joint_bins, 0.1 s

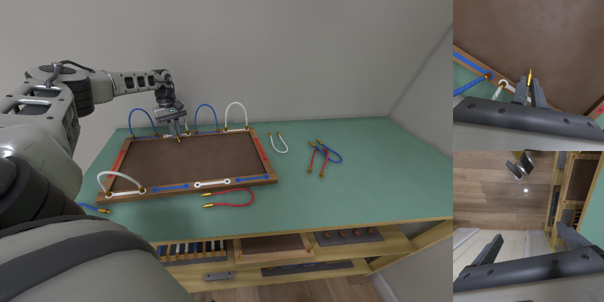R joints -2 134 6 132 -53 64 -109, 300 -290 1054, 0 0 -100, 56 83 0, 110. L joints 91 66 -108 55 -71 82 -128, 444 534 898, -6 -16 -99, -91 40 -1, 12. Torso joints 418. Base. Head 35 41. Camera 109 49 1298, 61 44 -66, 58 -81 0

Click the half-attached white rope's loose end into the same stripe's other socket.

128 128 128 128 128 128 128 255 132 134 126 143 112 121 139 0 128 128 128 128 128 128
